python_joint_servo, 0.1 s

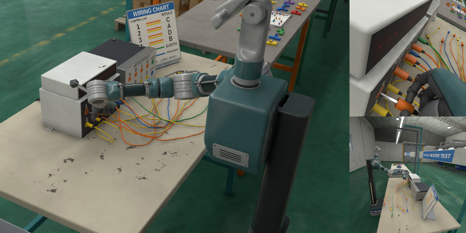R joints 59 24 -66 71 21 -102 127, 663 -200 950, 24 -1 -97, 7 -100 3, 3, tips 20 34 106, 21 58 108, 7 45 62, -10 43 56, -22 41 51. Torso joints 802. Base. Camera -223 1110 1948, 33 -78 -53, -90 -43 7
arm.servo_j([1.028, 0.425, -1.148, 1.241, 0.366, -1.786, 2.218])
arm.gripper.move(0.003)
arm.move_thumb(0.020, 0.034, 0.106)
arm.move_index(0.021, 0.058, 0.108)
arm.move_middle(0.007, 0.045, 0.062)
arm.move_ring(-0.010, 0.043, 0.056)
arm.move_little(-0.022, 0.041, 0.051)
torso.move(0.802)
base.move(0.000, 0.000, 0.000)

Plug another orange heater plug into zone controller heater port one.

arm.servo_j([1.036, 0.413, -1.147, 1.211, 0.363, -1.772, 2.210])
arm.gripper.move(0.000)
arm.move_thumb(0.022, 0.046, 0.100)
arm.move_index(0.021, 0.045, 0.100)
arm.move_ring(-0.010, 0.043, 0.055)
arm.move_little(-0.021, 0.041, 0.052)
